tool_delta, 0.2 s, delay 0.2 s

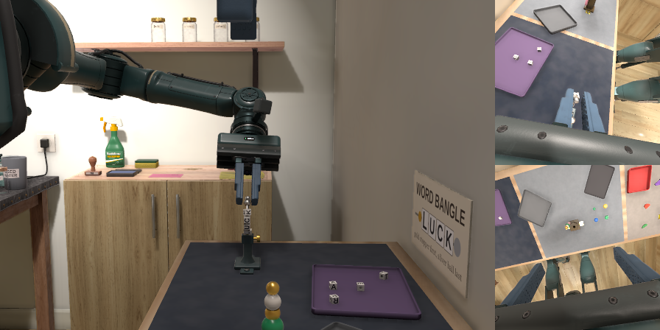R -5 -52 386, 0 100 0, -3 0 -100, 110. L -1 178 874, -2 69 -73, -100 -6 -2, 14. Base. Camera 1008, 0 14 99, 100 0 0

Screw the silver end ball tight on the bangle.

R500500500 L498495499500500405500 B500500500
